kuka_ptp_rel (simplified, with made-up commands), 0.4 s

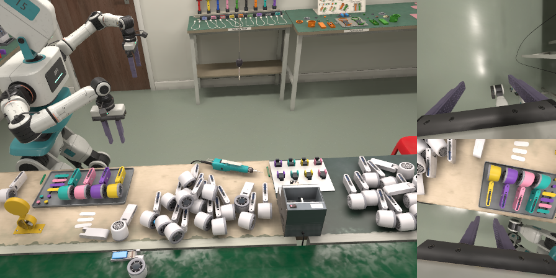R joints 100 59 -87 95 -83 102 -53, 469 -336 921, 0 0 -100, -100 0 0, 40. L joints 118 42 -101 91 -69 97 -131, 477 223 980, 0 0 -100, 0 -100 0, 128. Torso joints 260. Base. Camera 900 -1442 1752, -3 79 -61, 100 -1 -6

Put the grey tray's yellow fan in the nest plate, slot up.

R: PTP_REL {A1 0.09, A2 0.17, A3 0.09, A4 0.24, A5 0.06, A6 0.03, A7 0.09}
L: PTP_REL {A1 0.18, A2 0.17, A3 0.06, A4 0.38, A5 0.01, A6 0.07, A7 0.22}
SET_base({forward -5.5, left -0.2, turn_left -0.48})
